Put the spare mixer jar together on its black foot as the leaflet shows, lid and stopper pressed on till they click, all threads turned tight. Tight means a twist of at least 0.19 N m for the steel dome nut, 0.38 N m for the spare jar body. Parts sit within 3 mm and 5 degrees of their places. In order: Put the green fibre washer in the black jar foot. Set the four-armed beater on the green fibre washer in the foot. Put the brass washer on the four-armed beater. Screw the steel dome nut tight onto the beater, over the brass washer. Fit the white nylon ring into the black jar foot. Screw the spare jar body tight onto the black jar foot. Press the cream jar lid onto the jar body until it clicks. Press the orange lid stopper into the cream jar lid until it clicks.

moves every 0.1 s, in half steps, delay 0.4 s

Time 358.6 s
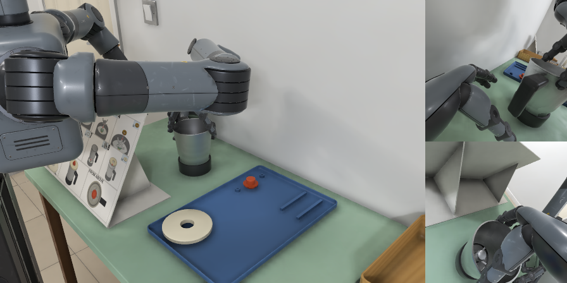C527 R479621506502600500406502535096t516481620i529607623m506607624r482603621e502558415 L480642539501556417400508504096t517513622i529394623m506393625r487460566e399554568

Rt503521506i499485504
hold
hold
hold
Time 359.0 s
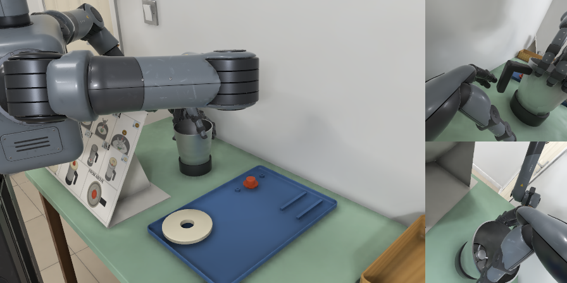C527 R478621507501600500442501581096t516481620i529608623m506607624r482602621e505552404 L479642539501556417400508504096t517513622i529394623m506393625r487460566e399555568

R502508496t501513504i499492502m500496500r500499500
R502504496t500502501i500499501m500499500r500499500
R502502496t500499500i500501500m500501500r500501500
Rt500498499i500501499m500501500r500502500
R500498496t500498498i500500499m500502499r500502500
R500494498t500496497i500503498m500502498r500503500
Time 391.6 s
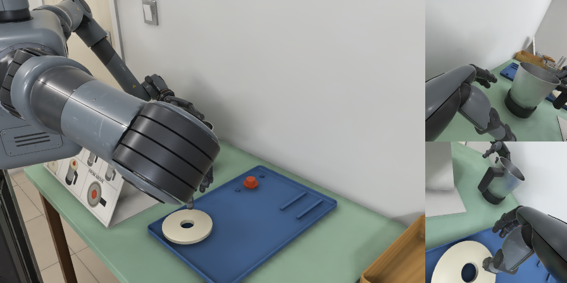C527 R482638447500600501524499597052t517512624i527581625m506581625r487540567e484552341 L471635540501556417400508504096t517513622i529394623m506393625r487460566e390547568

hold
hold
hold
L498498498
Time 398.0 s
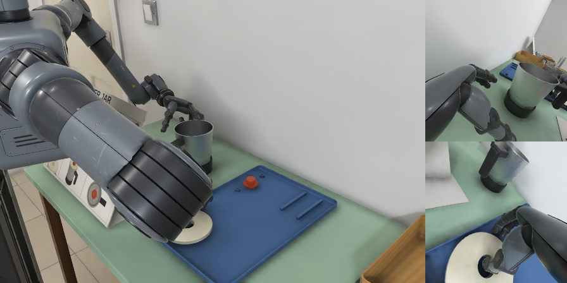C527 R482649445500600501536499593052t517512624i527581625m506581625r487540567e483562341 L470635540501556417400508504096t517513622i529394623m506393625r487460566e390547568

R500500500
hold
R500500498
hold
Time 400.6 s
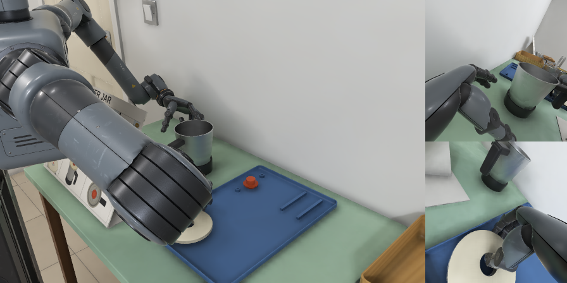C527 R482650445500600501536499593037t517521624i526575625m506575624r487540563e482564341 L470635540501556417400508504096t517513622i529394623m506393625r487460566e390547568

R500498500
R500494500
R500488500t501514497r500501499
R500482500
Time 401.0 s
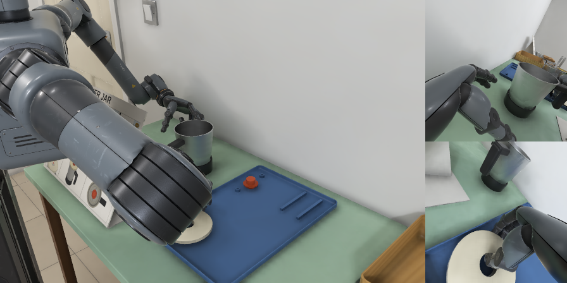C527 R482650445500600501536499593037t517520624i526574625m506574625r487540559e482564341 L470635540501556417400508504096t517513622i529394623m506393625r487460566e390547568

R500474500
R502466504
R509462515500498500500
R517462528
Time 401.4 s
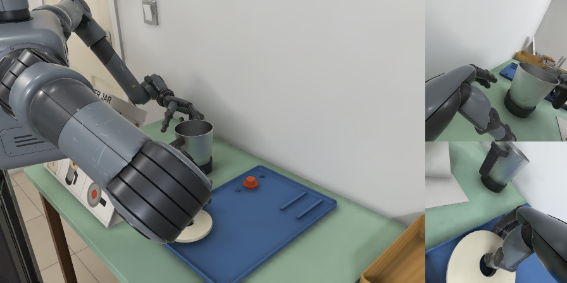C527 R482648445500600501536499593037t517520624i526574625m506574625r487542557e482563341 L470635540501556417400508504096t517513622i529394623m506393625r487460566e390547568

R528458545498496500500
R535452559498494500500
R541446574500494500500
R542442584500494500500e552468569
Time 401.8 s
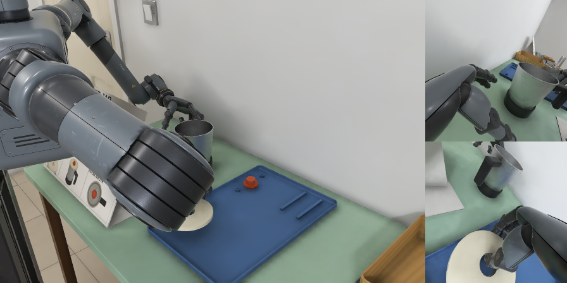C527 R483641448500600501535499594037t517520624i526574625m506574625r487542557e483559341 L470635540501556417400508504096t517513622i529394623m506393625r487460566e390547568

R542438588500494500500e551462581
R538438592500492500500e545462582
R531438593500492500500e537462582
R525438595500492498500e530464583
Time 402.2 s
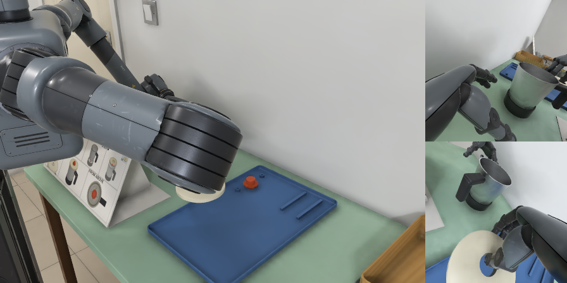C527 R490632459500600500531500595037t517520624i526574625m506574625r487542557e492555351 L470635540501556417400508504096t517513622i529394623m506393625r487460566e390547568

R515442594500490498500e522468584
R508448589502490500500e515472580
R495460576502492500500e507478571
R484470563500492498500e505484559
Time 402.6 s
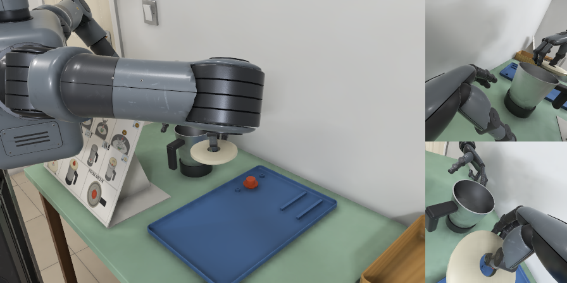C527 R498619479499600500526500597037t517520624i526574625m506574625r487542557e502546369 L470635540501556417400508504096t517513622i529394623m506393625r487460566e390547568

R478492544500492500500
R479510530500492500500
R485524515
R491528505502498500500
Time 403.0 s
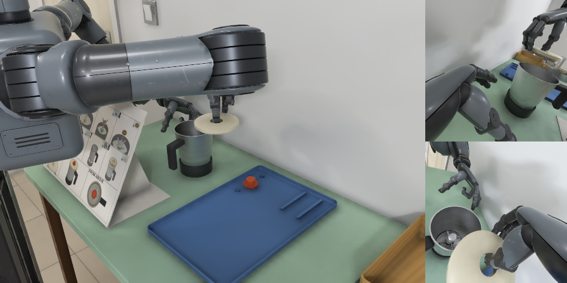C527 R499607500500600500518500598037t517520624i526574625m506574625r487542557e505540387 L470635540501556417400508504096t517513622i529394623m506393625r487460566e389547568

R496518500502498500500
hold
hold
R500500500
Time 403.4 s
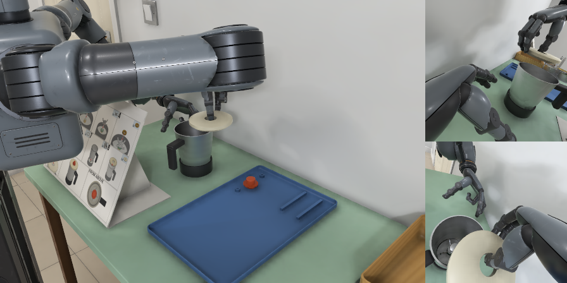C527 R494610506500600499513501599037t517520624i526574625m506574625r487542557e506541395 L470635540501556417400508504096t517513622i529394623m506393625r487460566e390547568

hold
hold
hold
hold
hold
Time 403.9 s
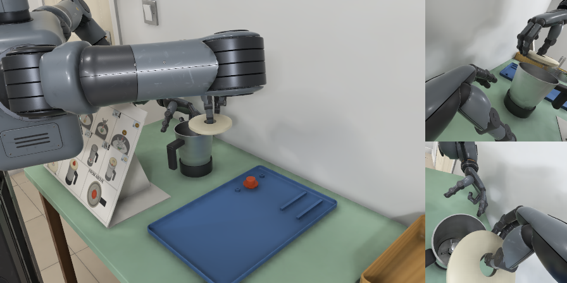C527 R494612506500600500513500599037t517520624i526574625m506574625r487542557e506543395 L470635540501556417400508504096t517513622i529394623m506393625r487460566e390547568

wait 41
R485500513498500502500
R472500525497500506500
R463500531497500510500
R463504531495500510500
R465510531495500512500
R469514527497500512500
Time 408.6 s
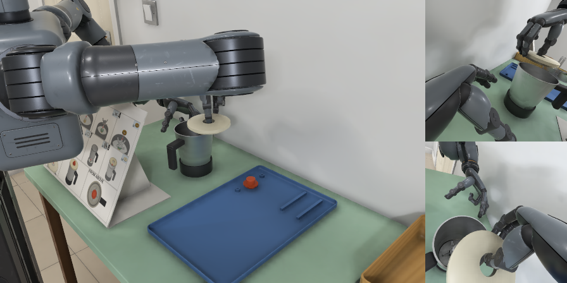C527 R492612508499600499512501599037t517520624i526574625m506574625r487542557e506543396 L470635540501556417400508504096t517513622i529394623m506393625r487460566e390547568

R480520516e496508524
R489520507
R496512504500500500500
hold
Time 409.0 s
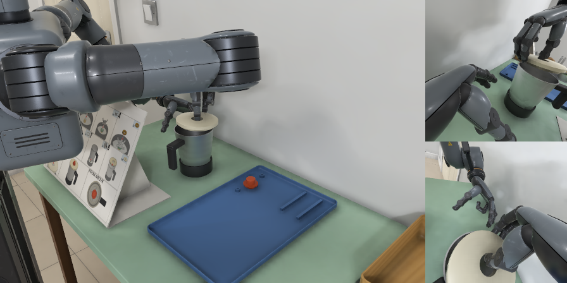C527 R484613515490599496512505599037t517520624i526574625m506574625r487542557e505545404 L470635540501556417400508504096t517513622i529394623m506393625r487460566e390547568

hold
hold
hold
R500502498
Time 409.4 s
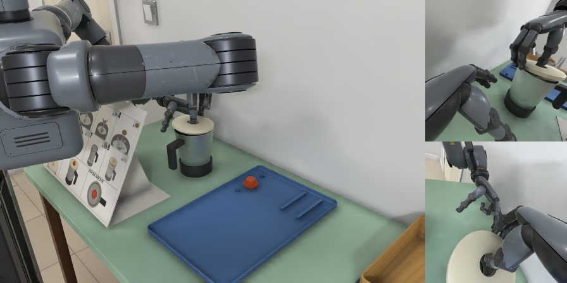C527 R482617517489599495512506599037t517520624i526574625m506574625r487542557e504546408 L470635540501556417400508504096t517513622i529394623m506393625r487460566e390547568

R500506498
R500508500
R500510500
R500512500
R500500500
hold
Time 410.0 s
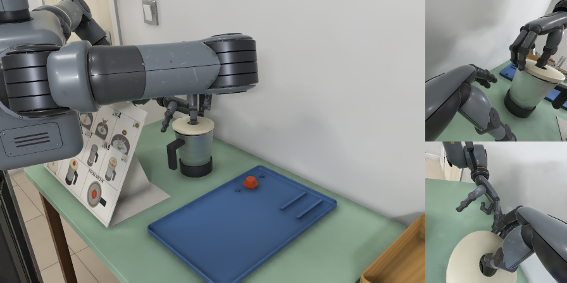C527 R482618516489599495512506599037t517520624i526574625m506574624r487542557e504547408 L470635540501556417400508504096t517513622i529394623m506393625r487460566e390547568

R500500500
hold
hold
hold
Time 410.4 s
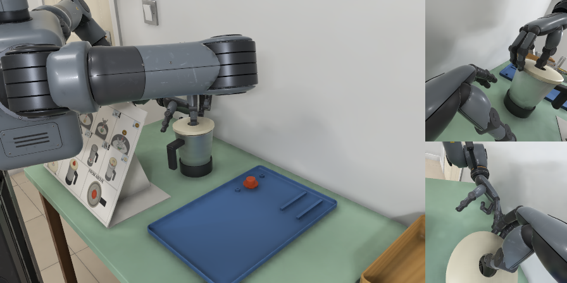C527 R482618516489599496512506599037t516519624i526573625m506573624r487542557e504547408 L470635540501556417400508504096t517513622i529394623m506393625r487460566e390547568

hold
R500496500
R500494500
R502494500
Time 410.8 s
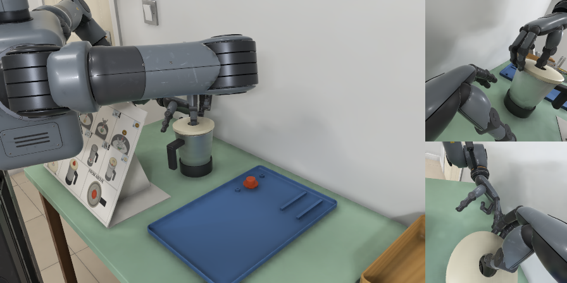C527 R482618516489599495512506599037t516520624i526573625m506573624r487542557e504547408 L470635540501556417400508504096t517513622i529394623m506393625r487460566e390547568

hold
hold
hold
Rt503514498i500494499r500501500
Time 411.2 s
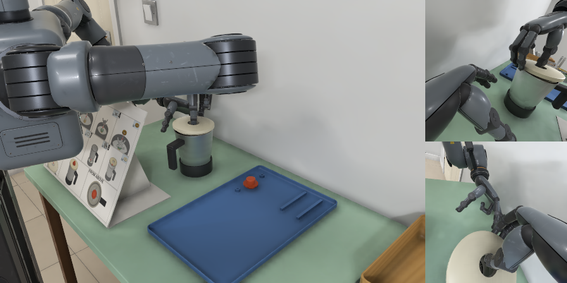C527 R482617517489599495512506599037t516520624i526573625m506574624r487542557e504547408 L470635540501556417400508504096t517513622i529394623m506393625r487460566e390547568

R498502500
R498506498
R500510498
R500510500
R500500500
Rt500514497m500495499
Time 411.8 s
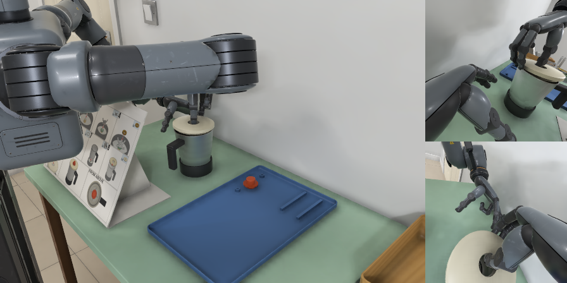C527 R482617517489599495512506599037t518520624i526574625m506574624r486543557e504547408 L470635540501556417400508504096t517513622i529394623m506393625r487460566e390547568

hold
hold
hold
hold
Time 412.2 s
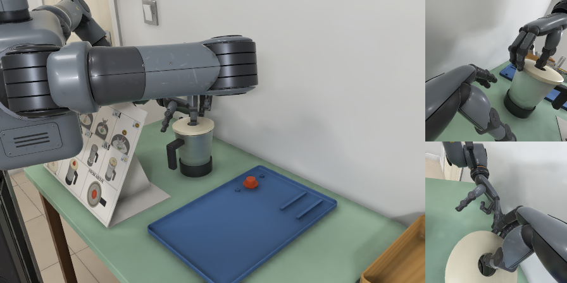C527 R482618516489599495512506599037t518520624i526574625m506573624r486543557e504547408 L470635540501556417400508504096t517513622i529394623m506393625r487460566e390547568

R500500500
hold
R498496500
R494494501
R494494501
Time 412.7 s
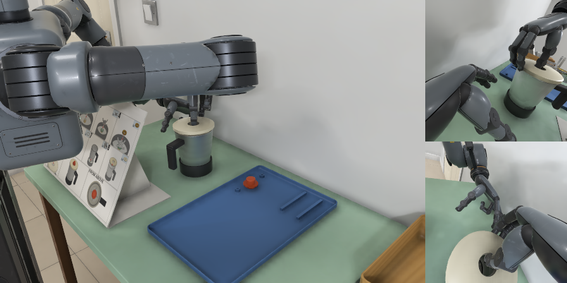C527 R482618516489599495512506599037t517520624i526574625m506574624r486543557e504547408 L470635540501556417400508504096t517513622i529394623m506393625r487460566e390547568

R498496500
hold
hold
hold
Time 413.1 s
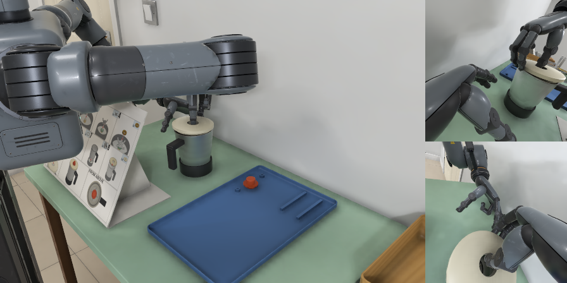C527 R481617517489599495512506599037t517520624i526574625m506574624r486543557e504547408 L470635540501556417400508504096t517513622i529394623m506393625r487460566e390547568

R500500500
R500504500
R500506500
R500508500
R498510498
R498512498
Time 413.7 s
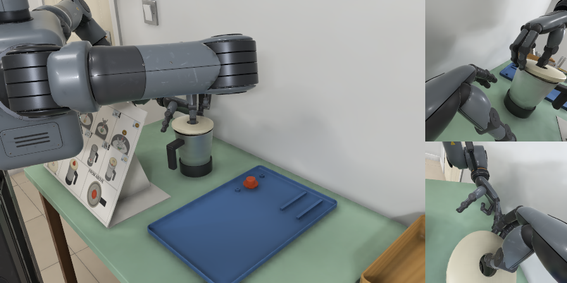C527 R482617517489599495512506599037t517520624i526574625m506574624r486543557e504547408 L470635540501556417400508504096t517513622i529394623m506393625r487460566e390547568

R500498500
hold
hold
hold
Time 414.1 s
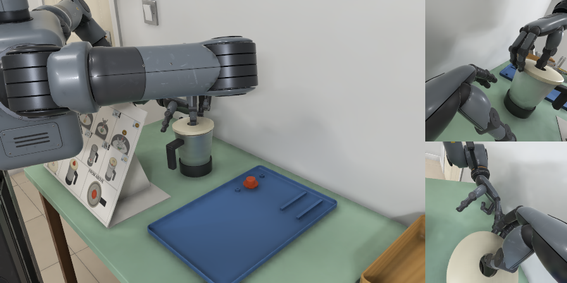C527 R482618517489599496512506599037t516520623i526573625m506574624r486543557e504548408 L470635540501556417400508504096t517513622i529394623m506393625r487460566e390547568

hold
hold
hold
R500496498
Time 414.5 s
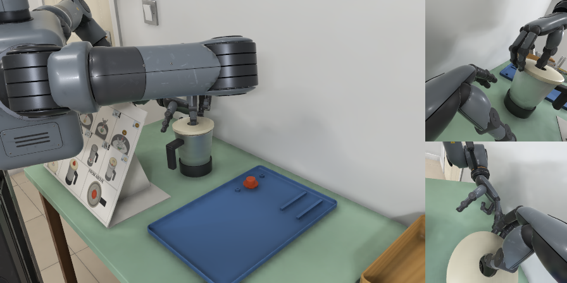C527 R482618517489599495512506599037t516520623i526573625m506574624r486543557e504548408 L470635540501556417400508504096t517513622i529394623m506393625r487460566e390547568

R501494494
R501494494
hold
hold
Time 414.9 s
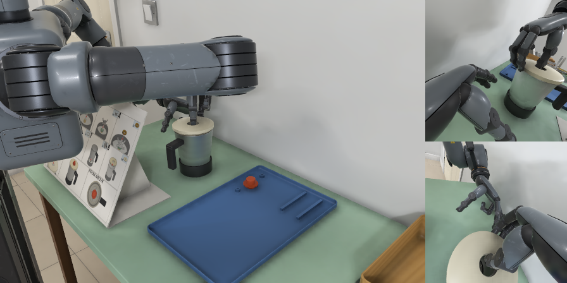C527 R482618517489599495512506599037t516520623i526573625m506574624r486543557e504548408 L470635540501556417400508504096t517513622i529394623m506393625r487460566e390547568

Rt503514498
hold
R500500500
R500504500
R500508500
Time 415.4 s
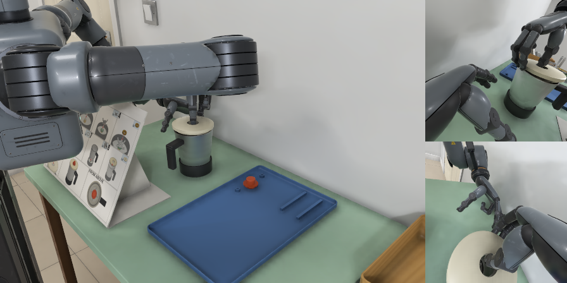C527 R482617516489599495512506599037t516520623i526573625m506574624r486543557e505547407 L470635540501556417400508504096t517513622i529394623m506393625r487460566e390547568

R500510500
R500510498
R500498500
hold
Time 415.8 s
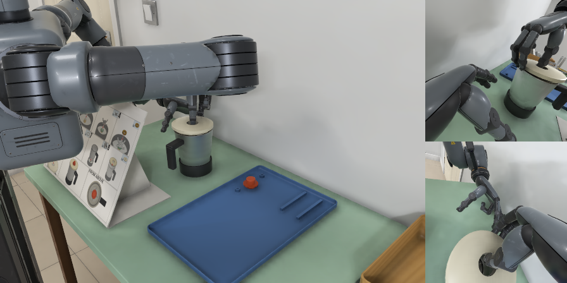C527 R482617516489599495512506599037t518520624i526574625m506574624r486543557e505547407 L470635540501556417400508504096t517513622i529394623m506393625r487460566e390547568

hold
Rt500513497
hold
hold
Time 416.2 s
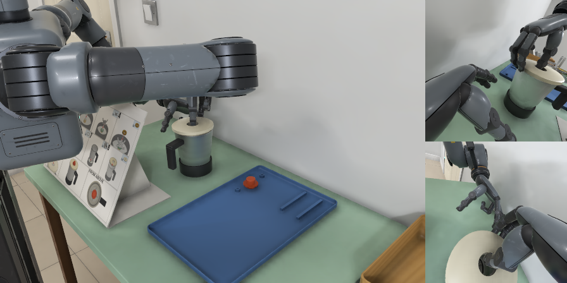C527 R482618516489599495512506599037t518520624i526574625m506574624r486543557e504548408 L470635540501556417400508504096t517513622i529394623m506393625r487460566e390547568

hold
R500496500
R502492500
hold
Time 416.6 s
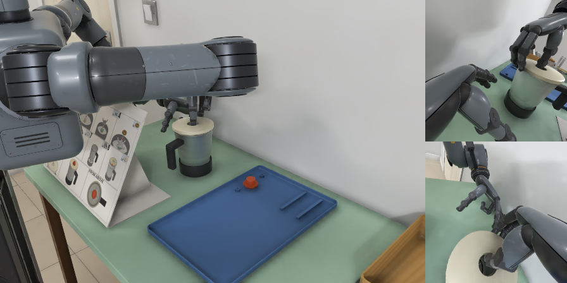C527 R482618516489599495512506599037t517520623i526574625m506574624r486543557e504548408 L470635540501556417400508504096t517513622i529394623m506393625r487460566e390547568

hold
hold
hold
hold
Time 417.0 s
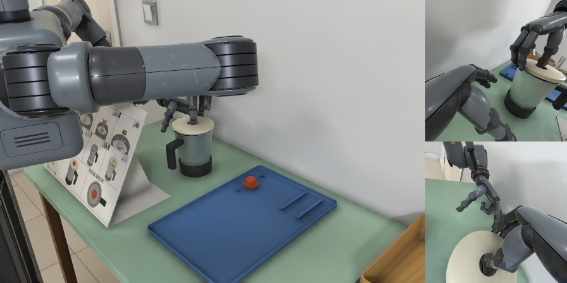C527 R482617516489599495512506599037t517520623i526574625m506574624r486543557e505547408 L470635540501556417400508504096t517513622i529394623m506393625r487460566e390547568

hold
R500496500500500496500
R498494502503500492500
R496494502505500490500
R498496500505500488500
R498496500503500490500
R498498500503500492500
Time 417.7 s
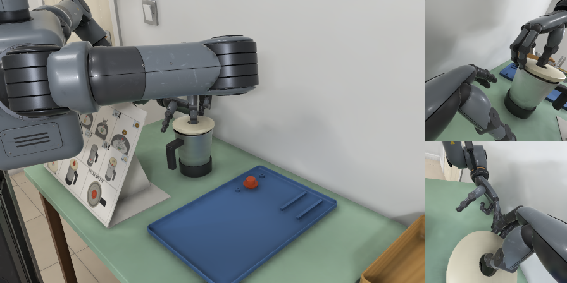C527 R482617516490599496512506599037t517520623i526574625m506574624r486543557e504547408 L470635540501556417400508504096t517513622i529394623m506393625r487460566e390547568

R498498502503500494500
hold
hold
hold
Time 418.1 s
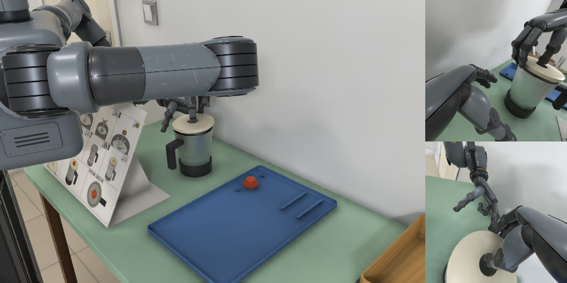C527 R482616517497600499513502599037t517520623i526574625m506574624r486543557e505548407 L470635540501556417400508504096t517513622i529394623m506393625r487460566e390547568

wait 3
R500504498
R500508496
R500510498
R498510500
R498510500
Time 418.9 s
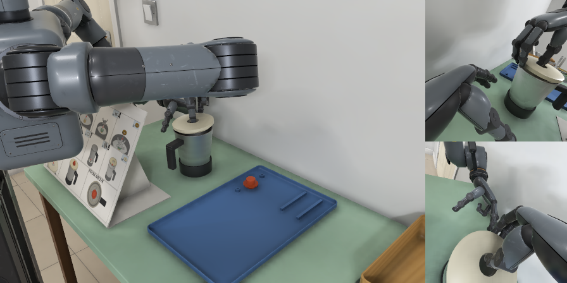C527 R482615517500600500513500599037t517520623i526574625m506574624r486543557e505548407 L470635540501556417400508504096t517513622i529394623m506393625r487460566e390547568

R500510500
R500510498
R500498500
R500498500
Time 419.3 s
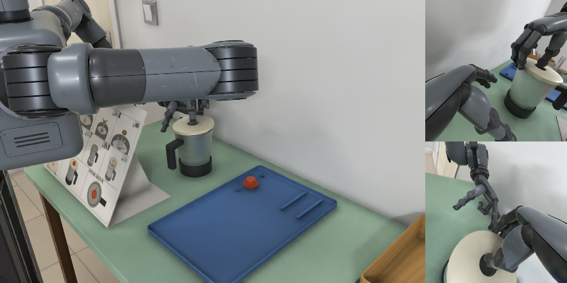C527 R482617517500600500513500599037t517520623i526574625m506574624r486543557e505550407 L470635540501556417400508504096t517513622i529394623m506393625r487460566e390547568

hold
hold
hold
hold
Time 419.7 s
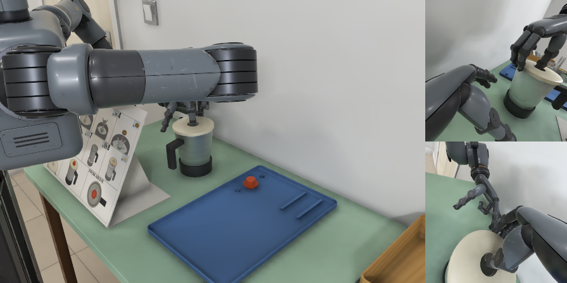C527 R482618517500600500513500599037t516520623i526574625m506574624r486543557e505550407 L470635540501556417400508504096t517513622i529394623m506393625r487460566e390547568

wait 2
Rt502511499i500494499
Rt501505500i500498500m500498500
Rt500499500i500501500m500501500
hold
Rt500499500i500502500m500502500
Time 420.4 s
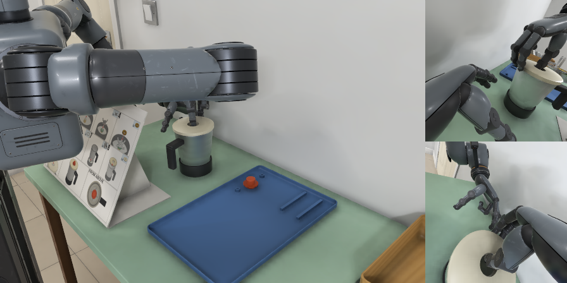C527 R482618517500600500513500599037t516520623i526574625m506574624r486543557e505550407 L470635540501556417400508504096t517513622i529394623m506393625r487460566e390547568

Rt500498500i500502500m500502500
Rt500496500i500504500m500504500
Rm500503500
Rr500498504
Rr500497506
Rr500498507
Rr500499506
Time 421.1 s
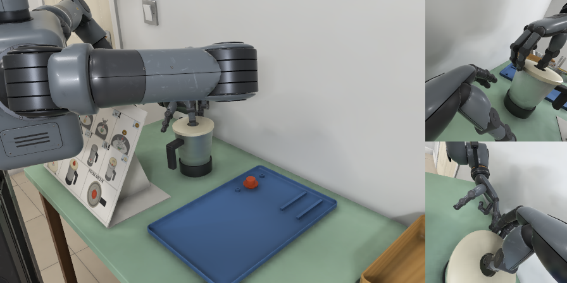C527 R482618517500600500513500599046t516516624i526578625m506579625r486543557e505550407 L470635540501556417400508504096t517513622i529394623m506393625r487460566e390547568

R500498498t500499500i500501500m500501500
R500490496t500498500i500502500m500502500
R499480494
R497474488
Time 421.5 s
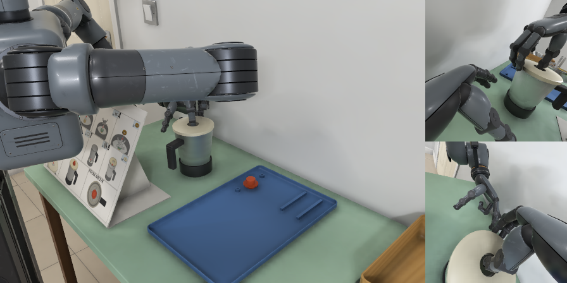C527 R482618517500600500513500599048t516514623i526579625m506579625r487540563e504550407 L470635540501556417400508504096t517513622i529394623m506393625r487460566e390547568

R498474480r500500501
R497482472
R497492466
R497504472
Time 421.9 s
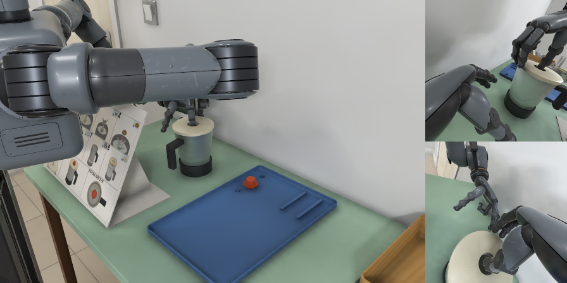C527 R481615516500600500513500599052t516513623i527581625m506581625r487540566e505549406 L470635540501556417400508504096t517513622i529394623m506393625r487460566e390547568

R496514480
R497516490
R500514496
R500512498
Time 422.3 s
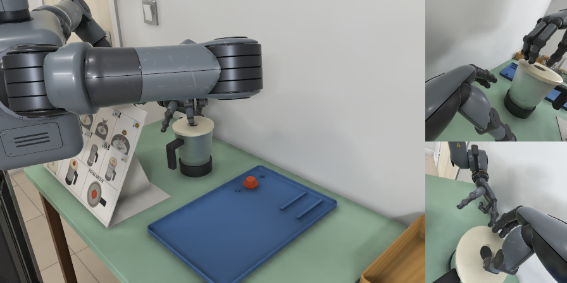C527 R481612509500600500513500599052t516512623i527581625m506581625r487540567e506546400 L470635540501556417400508504096t517513622i529394623m506393625r487460566e390547568

R500514498t501500500
R500516500
R500518500
hold
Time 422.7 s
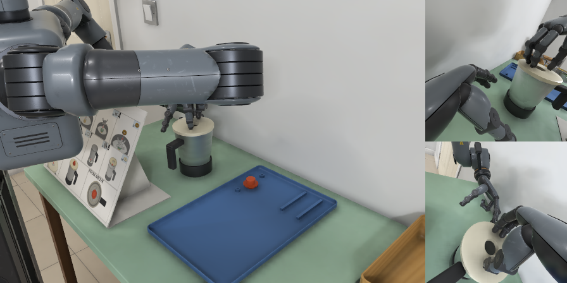C527 R480614507500600501512499599052t516512623i527581625m506581625r487540567e506548398 L470635540501556417400508504096t517513622i529394623m506393625r487460566e390547568

hold
Rt501501501i500501500
hold
hold
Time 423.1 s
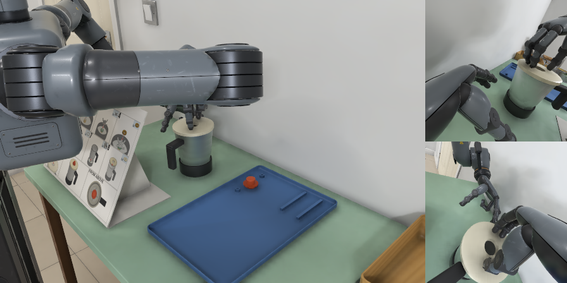C527 R480614507500600501512499599052t516512623i527580625m506581624r487540567e506548398 L470635540501556417400508504096t517513622i529394623m506393625r487460566e390547568

Rt502502500
hold
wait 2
R500514498t501504500i500498500m500498500
R500500498t501505500i500495500m500495500
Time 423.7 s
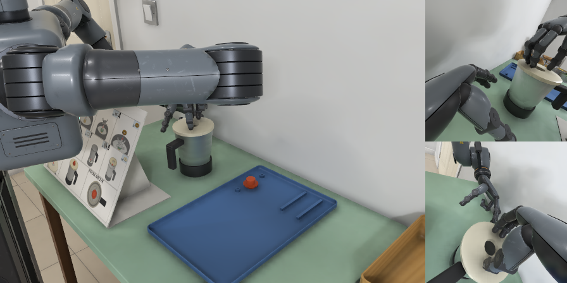C527 R480614507500600500512500599052t516512624i527580625m506581624r487540567e506548398 L470635540501556417400508504096t517513622i529394623m506393625r487460566e390547568

R500482498
R504466498500502500500t500505500i500495500m500496500e500470496
R509462495500506500500t500505500i500498500r500500499
R522468482500510500500t500501500m500499500r500501500
R537478469500516500500t500502500i500498500m500498500
R556492459500520500500t500499500i500499500m500499500
